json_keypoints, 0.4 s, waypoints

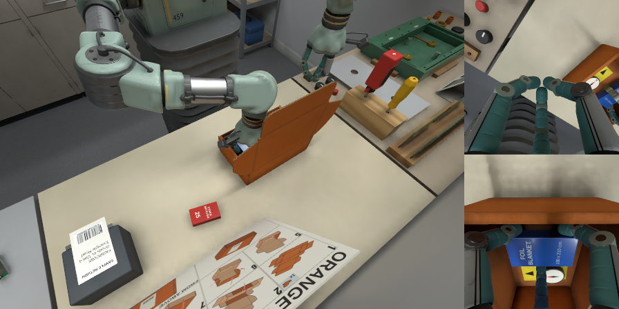R 529 -58 33, 0 0 -100, -87 50 0, 67, tips 0 -40 146, 33 16 146, -43 24 146. L 463 221 155, 0 0 -100, 94 -33 0, 6, tips 0 11 147, 9 -5 147, -9 -5 147. Base. Camera 800 -301 578, -46 30 -84, 55 84 1
{"right": {"points": [529.1, -57.7, 152.5, 566.8, -79.4, 32.4, 491.0, -35.6, 32.6], "thumb": [0.0, -39.9, 145.7], "index": [32.6, 16.1, 145.7], "middle": [-42.8, 24.0, 146.4]}, "left": {"points": [463.1, 221.2, 275.0, 475.3, 216.8, 155.0, 451.0, 225.4, 155.0], "thumb": [0.0, 11.1, 146.5], "index": [9.5, -5.1, 146.8], "middle": [-9.5, -5.1, 146.8]}, "base": [0.0, 0.0, 0.000]}

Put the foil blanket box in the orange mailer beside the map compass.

{"right": {"points": [529.4, -57.6, 140.9, 560.9, -75.5, 20.9, 497.8, -39.2, 21.0], "thumb": [0.0, -38.4, 145.7], "index": [28.6, 16.1, 145.2], "middle": [-36.8, 20.0, 145.9]}, "left": {"points": [463.2, 221.3, 274.9, 475.5, 217.0, 154.9, 451.0, 225.6, 154.9], "thumb": [0.0, 11.6, 146.6], "index": [8.9, -5.1, 146.5], "middle": [-8.9, -5.1, 146.5]}}
